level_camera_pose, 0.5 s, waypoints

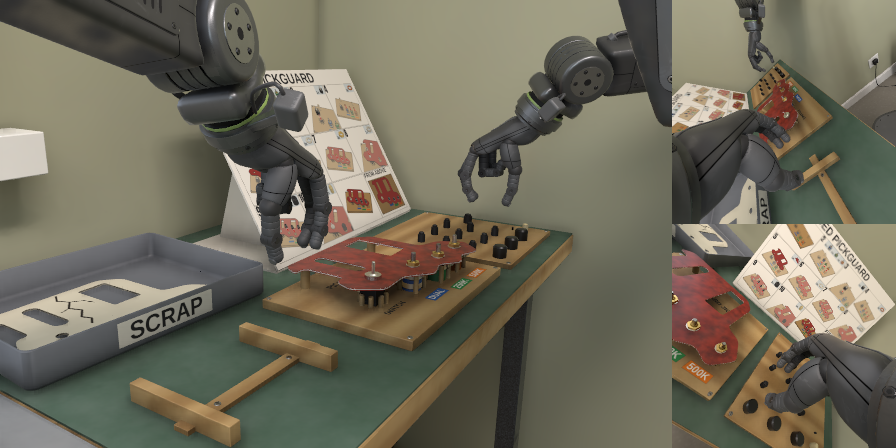R 220 186 840, -1 100 0, -83 -1 56, 36, tips 13 15 105, 20 63 105, 5 65 105, -8 33 55, -18 33 50. L -38 164 532, 0 100 0, -52 0 -85, 40, tips 13 -13 104, 20 -66 105, 6 -65 105, -8 -34 56, -18 -33 50. Base. Camera 273, 0 26 96, 100 -1 0
R555547460499600500417499556036t500500500i500500500m500500500r500500500l500500500 L491541383500600500448500415040t500500500i500500500m500500500r500500500l500500500 B500500500

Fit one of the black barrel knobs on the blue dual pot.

R574558480500600500427500568033t500502500m500497500 L491541383500600500448500415039i500501500m500499500r499500500
